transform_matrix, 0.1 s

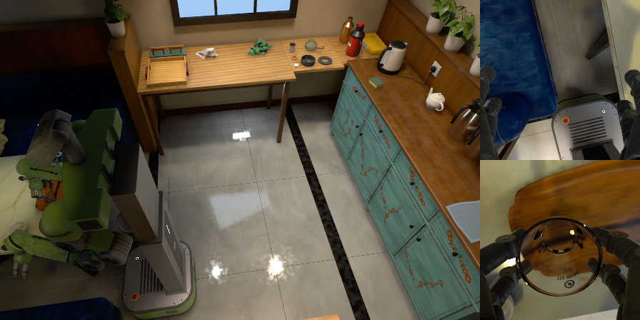R 525 -338 843, 13 -5 -99, -20 -98 2, 60, tips 19 -39 146, 18 37 147, -18 38 146, -18 -39 147. L 458 96 904, 33 -9 -94, -26 -97 0, 126, tips 18 74 147, 18 -74 147, -18 -74 147, -18 74 147. Base. Camera -444 775 2312, -9 -63 -77, -99 14 0
right matrix: 0.970 -0.205 0.128 0.525 -0.200 -0.979 -0.046 -0.338 0.135 0.019 -0.991 0.843; gripper: 0.060; thumb: 0.019 -0.039 0.146; index: 0.018 0.037 0.147; middle: -0.018 0.038 0.146; ring: -0.018 -0.039 0.147
left matrix: 0.908 -0.256 0.332 0.458 -0.240 -0.967 -0.090 0.096 0.344 0.002 -0.939 0.904; gripper: 0.126; thumb: 0.018 0.074 0.147; index: 0.018 -0.074 0.147; middle: -0.018 -0.074 0.147; ring: -0.018 0.074 0.147
base: 0.000 0.000 0.000

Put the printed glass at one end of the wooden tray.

right matrix: 0.970 -0.204 0.128 0.525 -0.200 -0.979 -0.046 -0.338 0.135 0.019 -0.991 0.835; gripper: 0.045; thumb: 0.018 -0.028 0.145; index: 0.018 0.019 0.143; middle: -0.018 0.018 0.143; ring: -0.018 -0.019 0.143
left matrix: 0.908 -0.256 0.331 0.458 -0.240 -0.967 -0.090 0.096 0.343 0.002 -0.939 0.904
